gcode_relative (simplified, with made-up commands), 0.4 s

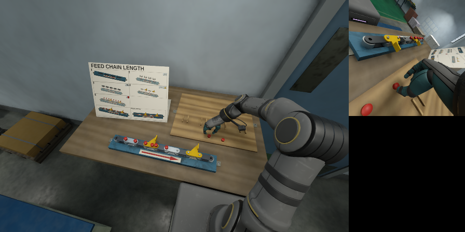R 432 90 907, 0 0 -100, -27 96 1, 16, tips 12 20 105, 12 60 105, 6 36 62. Base. Head 13 50. Camera 15 176 1504, 62 14 -77, 23 -97 0

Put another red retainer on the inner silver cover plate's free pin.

G91 G1 X0.1 Y-0.4 Z-0.4 A-0.4 B0.1 C-0.4 S16.0
